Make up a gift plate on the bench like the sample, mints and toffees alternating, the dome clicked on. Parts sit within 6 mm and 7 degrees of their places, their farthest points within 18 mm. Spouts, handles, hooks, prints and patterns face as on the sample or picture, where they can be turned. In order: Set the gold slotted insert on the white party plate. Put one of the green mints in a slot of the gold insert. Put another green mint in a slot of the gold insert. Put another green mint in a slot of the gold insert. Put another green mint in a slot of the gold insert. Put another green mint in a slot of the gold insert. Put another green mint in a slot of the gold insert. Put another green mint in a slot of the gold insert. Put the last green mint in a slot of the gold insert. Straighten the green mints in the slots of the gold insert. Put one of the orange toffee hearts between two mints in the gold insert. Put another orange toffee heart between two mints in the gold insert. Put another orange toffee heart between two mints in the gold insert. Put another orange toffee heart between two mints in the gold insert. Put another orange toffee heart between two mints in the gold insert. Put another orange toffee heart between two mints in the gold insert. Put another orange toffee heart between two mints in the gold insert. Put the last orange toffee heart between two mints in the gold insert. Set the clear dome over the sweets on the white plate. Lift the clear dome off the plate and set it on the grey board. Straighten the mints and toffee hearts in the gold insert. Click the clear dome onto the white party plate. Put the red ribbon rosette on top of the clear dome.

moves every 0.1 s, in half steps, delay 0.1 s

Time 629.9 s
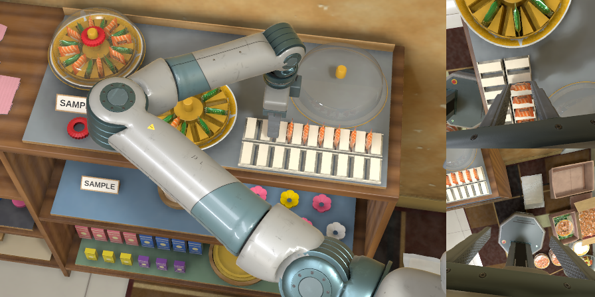C560 R605770386500600500588500453128e685726372 L522834457500600500514500599044e450759412

L486428496500496500500
L467440493500492500500
L429452491500482500500
L393460488500474500500
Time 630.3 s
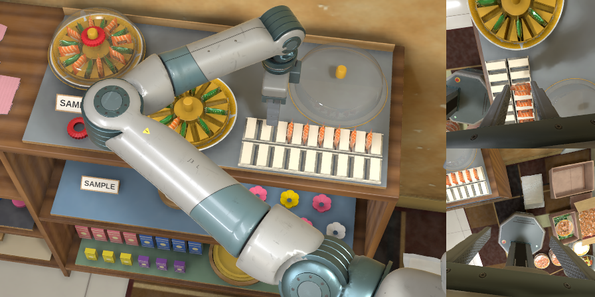C560 R605770386500600500588500453128e685726372 L519822456500600500512500599044e447760408

L368474487500468500500
L356488484500464500500
L354502485499464502500e465610433
L361510485499464502500e475594439
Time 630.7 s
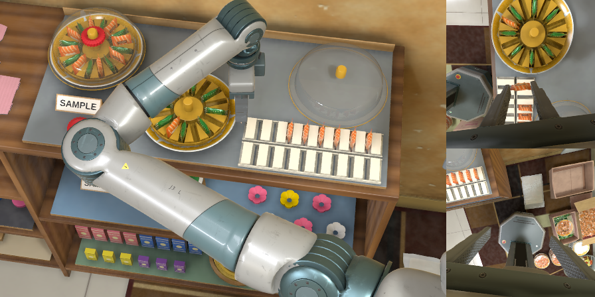C560 R604770386500600500588500453128e685726372 L497818454501600501494500600044e439780396

L388516486499472504500e482562451
L420516489499480504500e485534463
L454512492499488504500
hold
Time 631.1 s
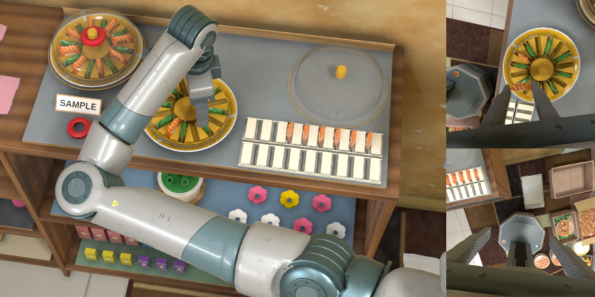C560 R604770386500600500588500453128e685726372 L480820453501600500479500598044e436789388

L493502498501498502500
hold
hold
L503528497e496492495
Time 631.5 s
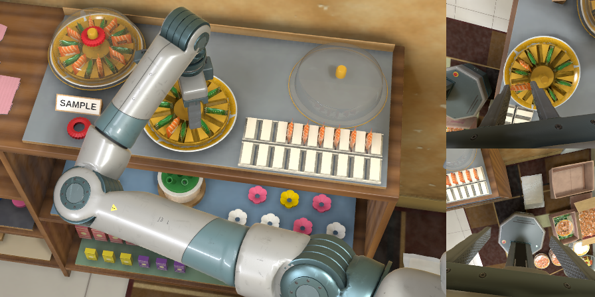C560 R605770386500600500588500453128e685726372 L478820452500600500477500597044e436789388

L503552497e491494484
L503560497
L501550498
L501534498
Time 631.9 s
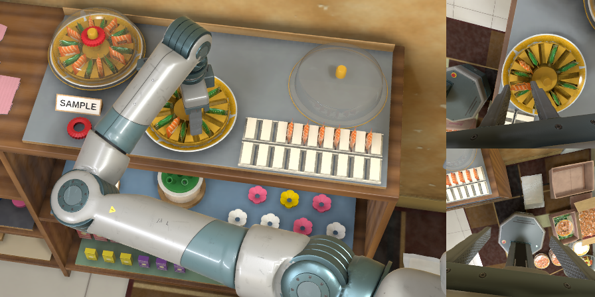C560 R604770386500600500588500453128e685726372 L478828452500600500477500597044e435789385

L501522498
L501512498
L501506498
hold
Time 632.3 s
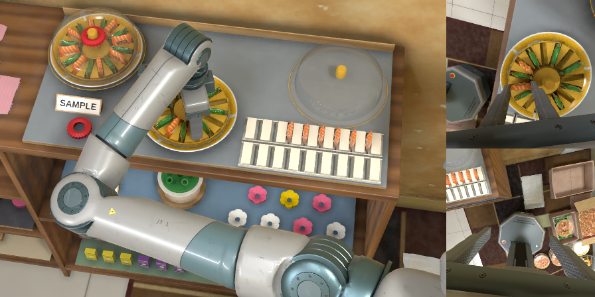C560 R605770386500600500588500453128e685726372 L478831452500600500477500597044e434790384

L501502498500498500509
hold
hold
hold
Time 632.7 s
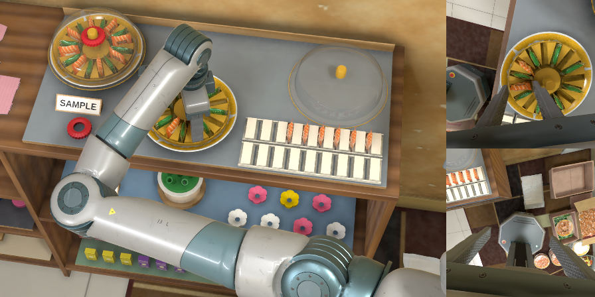C560 R605770386500600500588500453128e685726372 L478832452500600500476500597053e434790384

hold
hold
L499474498
L501452498
L514452498500504500500
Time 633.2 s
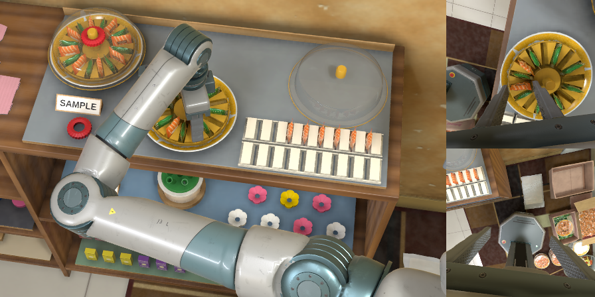C560 R604770386500600500588500453128e685726372 L478830453500600500476500597053e435790385

L533470499500508500500
L566490500500514500500
L598496502500522500500
L623500503500526500500
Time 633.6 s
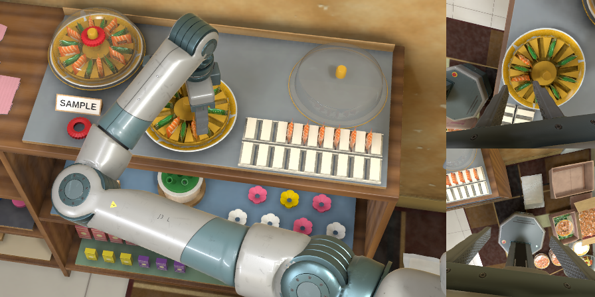C560 R604770386500600500588500453128e685726372 L485825453500600500481500598053e436784390

L634500502500528500500
L638500503499530498500
L640502502501530498500
L638510503501530498500e567404585
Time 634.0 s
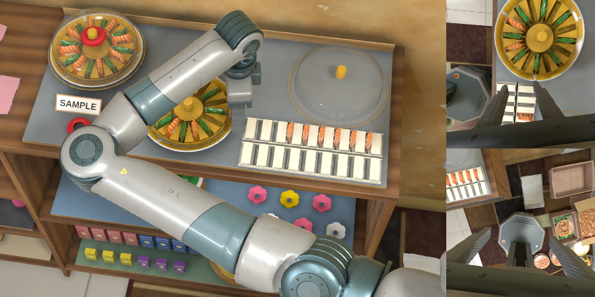C560 R605770386500600500588500453128e685726372 L506825454499600500497500600053e443768403

L632520503501528498500e573414581
L606530501499522498500
L577532501499516498500
L541538499e530470527
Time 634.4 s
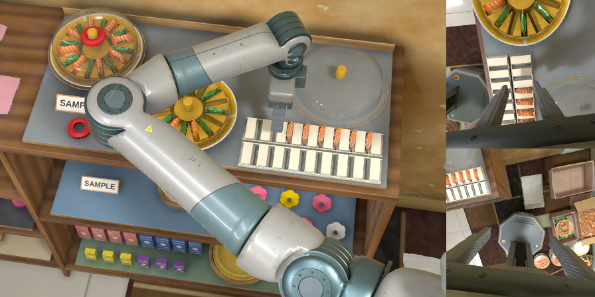C560 R605770386500600500588500453128e685726372 L526828455499600500512500599053e454756415

L518544499e516486514
L506544498e505494505
L501540498501500498500
L501532498
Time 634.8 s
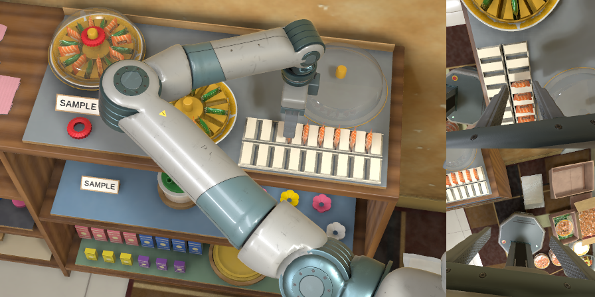C560 R604770386500600500588500453128e685726372 L530835455499600500515500599053e456755417

L501522498
L501514498e505492503
hold
hold
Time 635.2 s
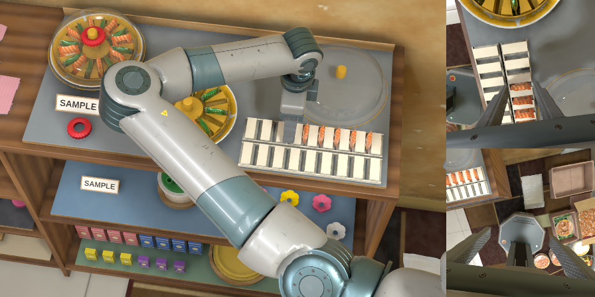C560 R605770386500600500588500453128e685726372 L530838455500600500515500599053e456755417

hold
hold
L501500498500500500497
hold
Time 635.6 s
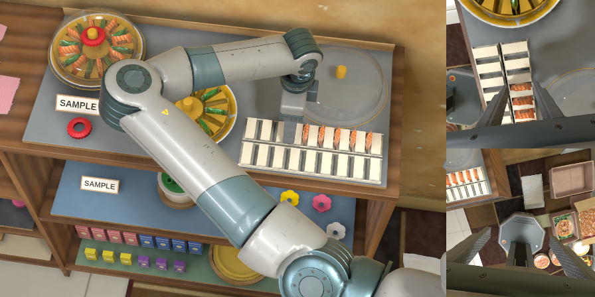C560 R605770386500600500588500453128e685726372 L530838455500600500515500599051e456754417

L501500498500500500497
hold
L499500498500500500497
hold
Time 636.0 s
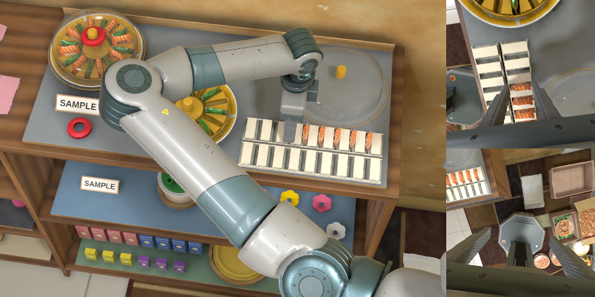C560 R605770386500600500588500453128e685726372 L530838455500600500515500599044e456754418

L499500498500500500497
hold
L501488498
L501466498
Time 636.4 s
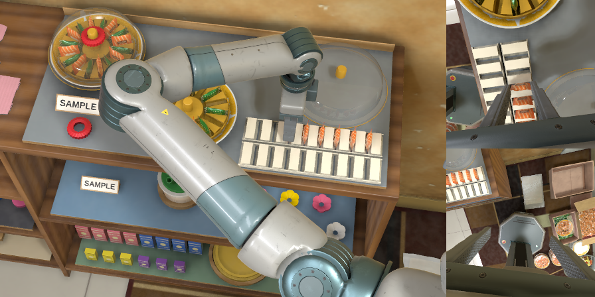C560 R605770386500600500588500453128e685726372 L530838455500600500515500599044e456754417

L501442498
L501424496
L493424496500504500500
L477434500500512500500
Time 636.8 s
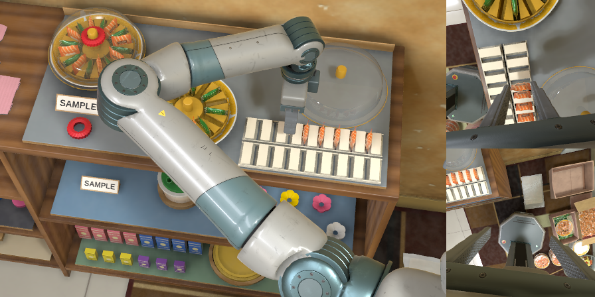C560 R605770386500600500588500453128e685726372 L530827455500600500515500599044e455752416

L447448504501526502500
L410456511501544502500
L377466514501560502500
L357480515500568500500
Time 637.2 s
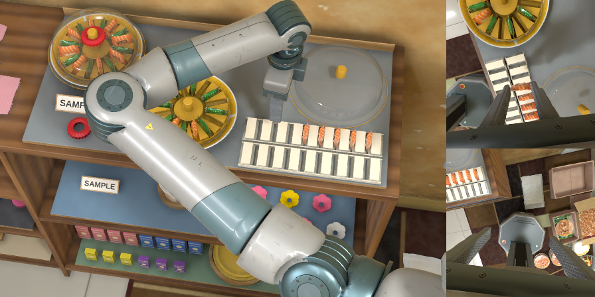C560 R605770386500600500588500453128e685726372 L520820457500600500531500595044e451755411

L349492515500572500500
L347500516501574502500
L347502516499576504500e470584450
L347502516499576504500
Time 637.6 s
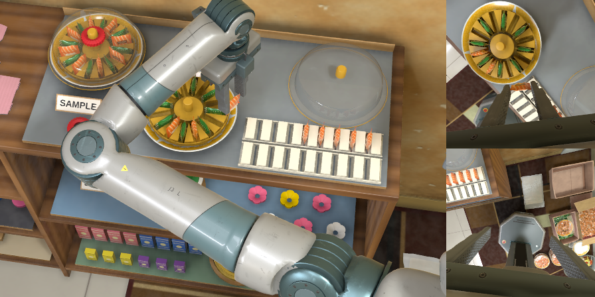C560 R604770386500600500588500453128e685726372 L493818460502600500571499571044e439777398

L347504516499574504500
L349508515501572504500
L367514514501564504500e491532474
L399518510501548504500e489508476
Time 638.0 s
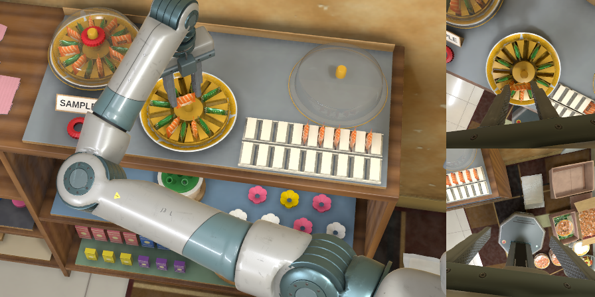C560 R605770386500600500588500453128e685726372 L471818462501600500591499541044e437785393

L437514505501530504500e492492486
L468508503501516504500
hold
hold
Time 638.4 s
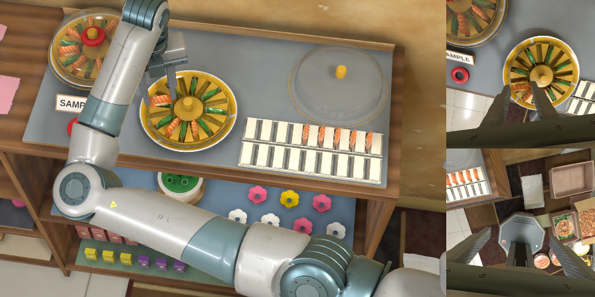C560 R605770386500600500588500453128e685726372 L460820463501600500597499524044e436787389

hold
hold
L501526498
L501548498
L501560498
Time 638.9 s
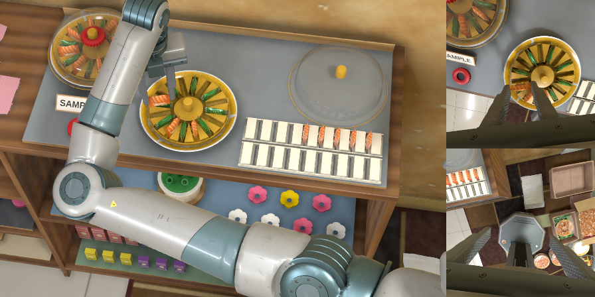C560 R605770386500600500588500453128e685726372 L460821464500600500597500523044e436787389

L499550498
L501534498
L501520498
L501512498
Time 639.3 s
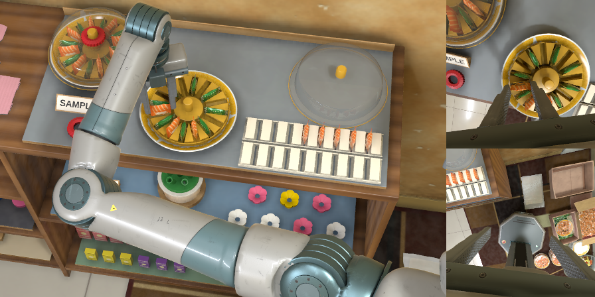C560 R604770386500600500588500453128e685726372 L460830464500600500597500523044e435790387

hold
hold
L499502496500500500509
hold
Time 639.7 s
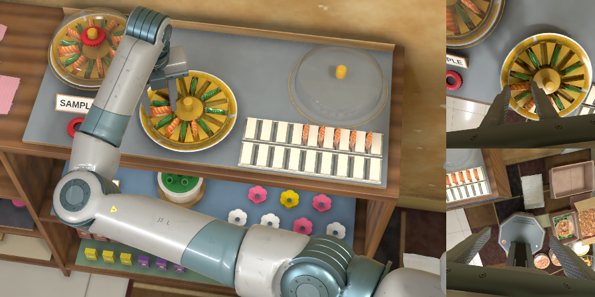C560 R605770386500600500588500453128e685726372 L460831464500600500597500523044e435790386

hold
L501500498
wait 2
L501472498
L503450497500498500500
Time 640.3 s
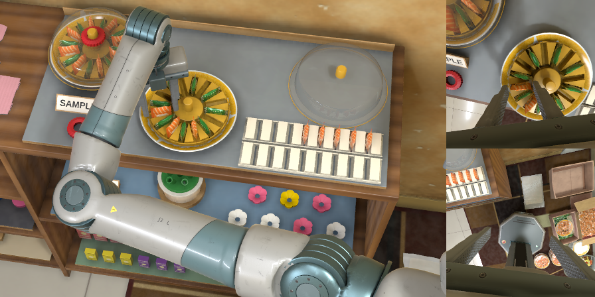C560 R605770386500600500588500453128e685726372 L460832464500600500597500523053e435791386

L517450495500492500500
L542472493500482500500
L584490487500466500500
L622498483500448500500
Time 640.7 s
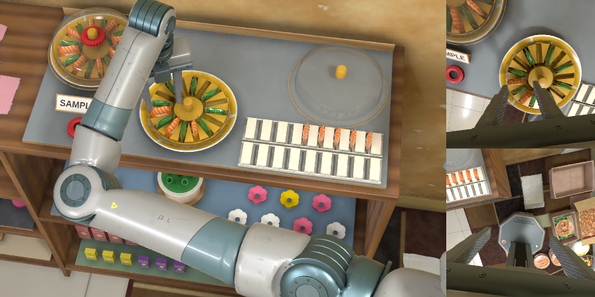C560 R605770386500600500588500453128e685726372 L466825463500600500595500532053e436788389

L652500478502434499500
L667500474502428499500
L673500472499426498500
L673500472499426498500
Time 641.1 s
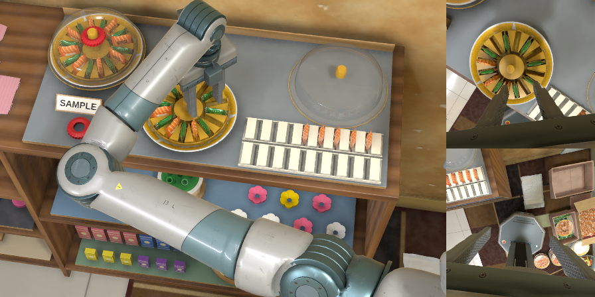C560 R605770386500600500588500453128e685726372 L488825461499600501579501561053e438782394

L673502474499424496500e554384581
L673504474501424496500e569382584
L673510472501426496500e585392590
L665518475501430496500
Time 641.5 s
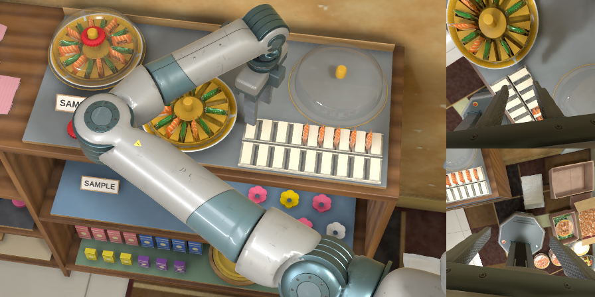C560 R605770386500600500588500453128e685726372 L516825457498600500546500589053e446763407

L633528477499444496500
L595534484499460496500
L554542491
L526546495501490498500e526482518
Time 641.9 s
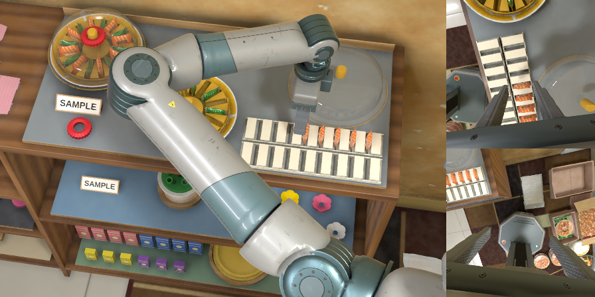C560 R605770386500600500588500453128e685726372 L537829454499600500517501599053e460749420

L507546496e513490509
L501540498
L501530498
L501522498
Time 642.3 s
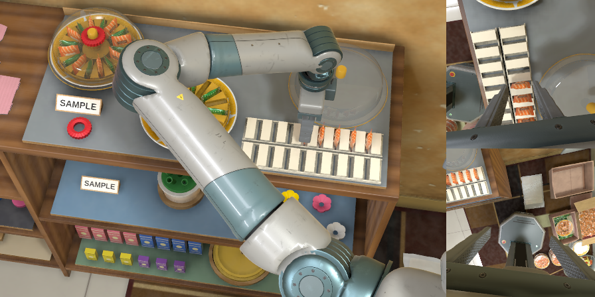C560 R605770386500600500588500453128e685726372 L538837454499600500515500599053e463748423

L502512499
L501506498
hold
hold
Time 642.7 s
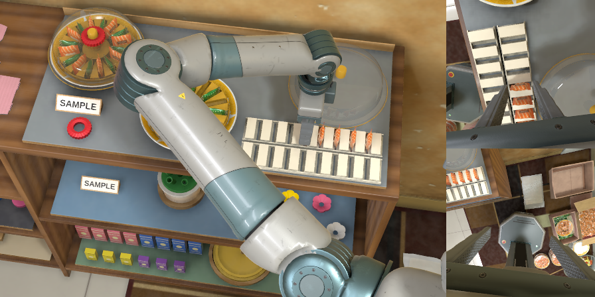C560 R605770386500600500588500453128e685726372 L539838454500600500515500599053e463748423

L499500498500500500497
hold
L501500498500500500497
hold
L501500498500500500497
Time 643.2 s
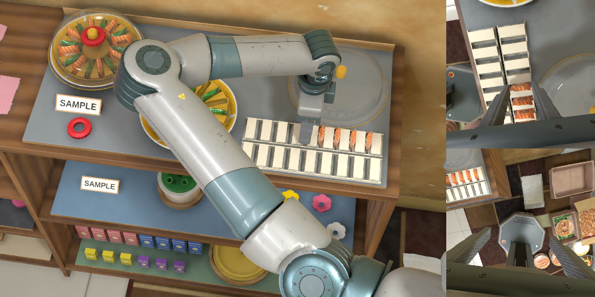C560 R605770386500600500588500453128e685726372 L538838454500600500515500599047e463748423

hold
L499500498500500500497
hold
L501498498
L501478498
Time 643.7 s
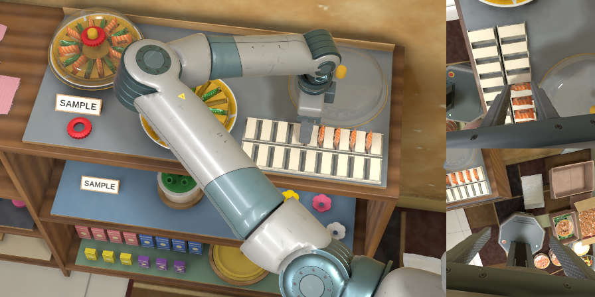C560 R605770386500600500588500453128e685726372 L538838454500600500515500599044e463748423

L501454498
L501432498
L497422497500502500500
L486428502500510500500
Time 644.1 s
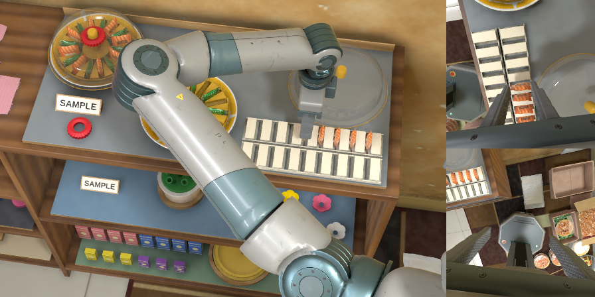C560 R605770386500600500588500453128e685726372 L539831454500600500515500599044e462745421

L469440507500524500500e475506478
L434454516501550502500
L399462526501574502500
L374472533500592500500
